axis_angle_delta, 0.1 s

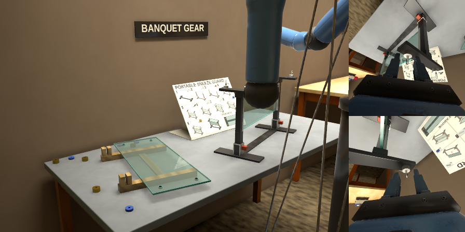R 788 -254 340, 46 -18 -87, 38 92 1, 35. L 399 39 329, 46 -20 -87, 39 92 -1, 36. Base. Camera -724 718 532, 93 -27 -25, -29 -96 -2

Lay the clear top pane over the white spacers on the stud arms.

right position: -2.8 2.0 1.7; rotation: 0.84 0.02 0.53 3.7
left position: -0.2 0.3 1.9; rotation: 0.00 0.03 1.00 0.5
base: 0.0 0.0 0.0
